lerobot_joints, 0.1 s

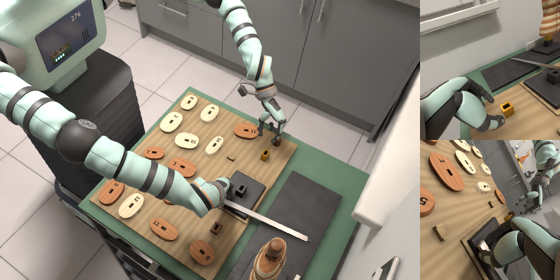R joints 91 21 -118 34 -24 59 59, 631 -50 45, 19 3 -98, -15 99 0, 9, tips 13 28 104, 17 50 105, 4 50 105. L joints 65 54 -66 79 78 -38 62, 637 181 82, 0 -46 -89, -100 0 0, 17, tips 13 -19 104, 13 -60 105, 5 -36 62. Torso joints 227. Base. Camera 856 -448 983, -32 48 -82, 83 55 -1
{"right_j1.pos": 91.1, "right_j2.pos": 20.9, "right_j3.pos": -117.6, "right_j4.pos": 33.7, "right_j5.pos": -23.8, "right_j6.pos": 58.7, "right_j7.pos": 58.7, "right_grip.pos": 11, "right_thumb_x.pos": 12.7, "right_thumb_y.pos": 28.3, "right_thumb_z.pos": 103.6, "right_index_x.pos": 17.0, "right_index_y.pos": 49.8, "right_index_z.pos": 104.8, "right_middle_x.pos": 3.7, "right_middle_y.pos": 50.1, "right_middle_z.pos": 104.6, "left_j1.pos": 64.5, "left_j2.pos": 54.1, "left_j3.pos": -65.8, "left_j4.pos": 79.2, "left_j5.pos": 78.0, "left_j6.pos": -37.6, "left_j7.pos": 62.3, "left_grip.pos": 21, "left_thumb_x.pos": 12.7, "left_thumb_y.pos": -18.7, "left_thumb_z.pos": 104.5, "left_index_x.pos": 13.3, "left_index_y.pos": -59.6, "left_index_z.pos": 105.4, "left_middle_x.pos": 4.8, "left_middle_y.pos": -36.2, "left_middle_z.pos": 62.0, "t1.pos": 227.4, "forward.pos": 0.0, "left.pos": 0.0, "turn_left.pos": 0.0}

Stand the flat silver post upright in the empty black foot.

{"right_j1.pos": 93.6, "right_j2.pos": 26.2, "right_j3.pos": -117.6, "right_j4.pos": 47.3, "right_j5.pos": -22.4, "right_j6.pos": 48.7, "right_j7.pos": 64.3, "right_grip.pos": 0, "right_thumb_x.pos": 14.1, "right_thumb_y.pos": 42.3, "right_thumb_z.pos": 98.5, "right_index_x.pos": 16.7, "right_index_y.pos": 40.9, "right_index_z.pos": 101.5, "right_middle_x.pos": 3.7, "right_middle_y.pos": 44.2, "right_middle_z.pos": 102.7, "left_j1.pos": 64.5, "left_j2.pos": 54.1, "left_j3.pos": -65.8, "left_j4.pos": 79.3, "left_j5.pos": 77.9, "left_j6.pos": -37.6, "left_j7.pos": 62.4, "left_grip.pos": 21, "left_thumb_x.pos": 12.4, "left_thumb_y.pos": -18.5, "left_thumb_z.pos": 104.1, "left_index_x.pos": 13.2, "left_index_y.pos": -59.7, "left_index_z.pos": 105.4, "left_middle_x.pos": 4.8, "left_middle_y.pos": -36.1, "left_middle_z.pos": 62.3, "t1.pos": 227.4, "forward.pos": 0.0, "left.pos": -0.1, "turn_left.pos": 0.0}
